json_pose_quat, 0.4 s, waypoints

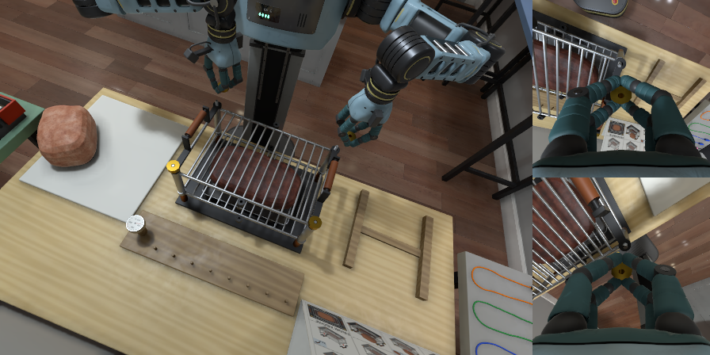R 329 -115 254, 0 1 -100, -67 -74 -1, 0, tips 19 -5 130, 19 8 130, -19 7 130, -19 -6 130. L 429 216 270, 0 -1 -100, -14 99 -1, 0, tips 19 6 130, 19 -7 130, -19 -7 130, -19 7 130. Base. Camera 858 11 744, -50 4 -87, -15 98 13
{"right": {"position": [0.329, -0.115, 0.254], "rotation": [0.006, -0.933, 0.360, 0.000], "gripper": 0.000, "thumb": [0.019, -0.005, 0.130], "index": [0.019, 0.008, 0.130], "middle": [-0.019, 0.007, 0.130], "ring": [-0.019, -0.006, 0.130]}, "left": {"position": [0.429, 0.216, 0.270], "rotation": [0.001, 0.068, -0.998, 0.003], "gripper": 0.000, "thumb": [0.019, 0.006, 0.130], "index": [0.019, -0.007, 0.130], "middle": [-0.019, -0.007, 0.130], "ring": [-0.019, 0.007, 0.130]}, "base": [0.000, 0.000, 0.000]}

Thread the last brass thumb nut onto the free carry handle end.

{"right": {"position": [0.328, -0.116, 0.255], "thumb": [0.018, 0.002, 0.127], "index": [0.019, -0.002, 0.125], "middle": [-0.019, -0.003, 0.125], "ring": [-0.019, 0.004, 0.125]}, "left": {"position": [0.425, 0.213, 0.252], "rotation": [0.000, 0.068, -0.998, 0.007], "thumb": [0.019, 0.000, 0.127], "index": [0.019, 0.003, 0.125], "middle": [-0.019, 0.003, 0.125], "ring": [-0.019, -0.004, 0.125]}}
